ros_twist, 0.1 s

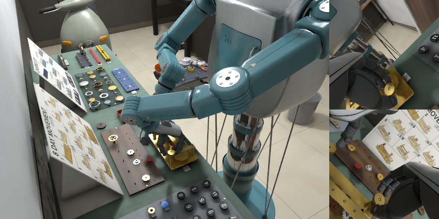R 415 -68 83, 0 0 -100, 99 11 0, 29, tips 15 25 125, 24 68 125, 7 68 125. L 414 73 84, 0 -1 -100, 100 -5 0, 28, tips 15 -24 124, 23 -68 125, 6 -67 125. Base. Camera 692 640 717, -34 -73 -59, -89 45 -4

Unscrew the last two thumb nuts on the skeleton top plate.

right_twist: {linear: {x: -0.002, y: 0.005, z: 0.002}, angular: {x: -0.02, y: -0.05, z: -1.98}}
right_gripper: {position: 0.029}
right_thumb: {thumb_x: 0.000, thumb_y: 0.000, thumb_z: 0.000}
right_index: {index_x: 0.000, index_y: 0.000, index_z: 0.000}
right_middle: {middle_x: 0.000, middle_y: 0.000, middle_z: 0.000}
left_twist: {linear: {x: 0.000, y: 0.000, z: 0.000}, angular: {x: 0.03, y: -0.01, z: -2.03}}
left_gripper: {position: 0.030}
left_thumb: {thumb_x: 0.000, thumb_y: 0.000, thumb_z: 0.000}
left_index: {index_x: 0.000, index_y: 0.000, index_z: 0.000}
left_middle: {middle_x: 0.000, middle_y: 0.000, middle_z: 0.000}
cmd_vel: {linear: {x: 0.000, y: 0.000}, angular: {z: 0.00}}
